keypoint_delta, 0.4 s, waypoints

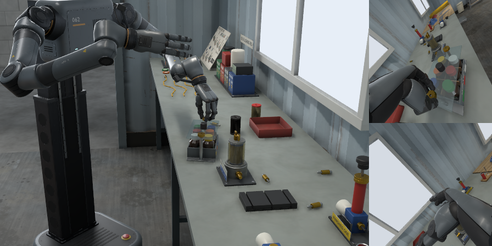R -39 219 1435, 55 22 81, 82 7 -57, 96, tips 17 -13 122, 29 106 123, 6 107 125, -18 107 121. L 84 576 1736, 0 100 1, -62 -1 79, 19, tips 17 -28 123, 25 -62 125, 6 -65 124, -13 -40 61. Base. Camera 692, 0 33 94, 100 0 0

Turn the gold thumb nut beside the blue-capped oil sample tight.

R500500499 L501500502526501492474500505t501489497i499506498m500505498r500499497 B500500500
